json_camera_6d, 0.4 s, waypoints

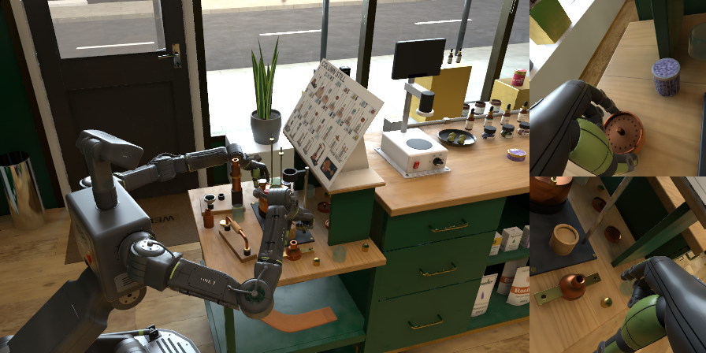R 101 189 1510, 1 87 50, 63 -39 67, 72, tips 15 -12 123, 15 106 124, 6 44 75, -10 40 67, -21 39 59. L -8 39 2020, 22 91 36, -57 42 -71, 34, tips 15 -13 125, 15 -80 126, 7 -43 65, -10 -41 58, -21 -40 52. Base. Camera 1074, -1 -86 -50
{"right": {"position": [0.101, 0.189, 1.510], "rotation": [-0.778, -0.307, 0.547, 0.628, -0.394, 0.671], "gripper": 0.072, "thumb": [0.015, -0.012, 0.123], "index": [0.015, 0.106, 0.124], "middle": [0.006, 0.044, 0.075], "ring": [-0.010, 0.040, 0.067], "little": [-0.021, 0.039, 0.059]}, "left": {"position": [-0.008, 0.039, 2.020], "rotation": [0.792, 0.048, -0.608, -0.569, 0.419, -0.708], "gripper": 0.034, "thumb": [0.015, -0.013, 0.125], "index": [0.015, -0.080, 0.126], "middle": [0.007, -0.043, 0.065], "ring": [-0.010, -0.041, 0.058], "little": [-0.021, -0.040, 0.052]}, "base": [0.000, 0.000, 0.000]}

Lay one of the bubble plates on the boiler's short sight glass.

{"right": {"position": [0.101, 0.189, 1.510], "rotation": [-0.778, -0.308, 0.547, 0.628, -0.394, 0.671], "gripper": 0.072, "thumb": [0.015, -0.012, 0.123], "index": [0.016, 0.106, 0.124], "middle": [0.006, 0.044, 0.075], "ring": [-0.010, 0.040, 0.067], "little": [-0.022, 0.038, 0.060]}, "left": {"position": [-0.021, -0.010, 1.954], "rotation": [0.803, 0.041, -0.595, -0.561, 0.387, -0.731], "gripper": 0.019, "thumb": [0.016, -0.034, 0.121], "index": [0.017, -0.059, 0.122], "middle": [0.007, -0.045, 0.062], "ring": [-0.010, -0.042, 0.056], "little": [-0.021, -0.040, 0.052]}, "base": [0.000, 0.000, 0.000]}
